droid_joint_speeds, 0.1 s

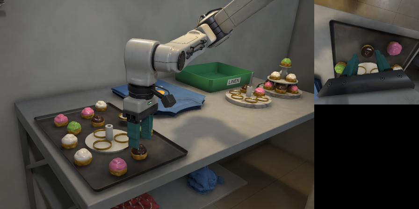R joints 28 59 -119 123 49 -87 96, 623 226 58, 0 0 -100, -15 99 0, 50. Torso joints 532. Base. Camera 196 718 410, 57 -74 -36, -78 -62 5

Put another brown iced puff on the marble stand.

[-0.02, -0.06, -0.06, -0.12, -0.07, 0.08, -0.04, 0.46, -0.001, 0.000, 0.000, 0.00]
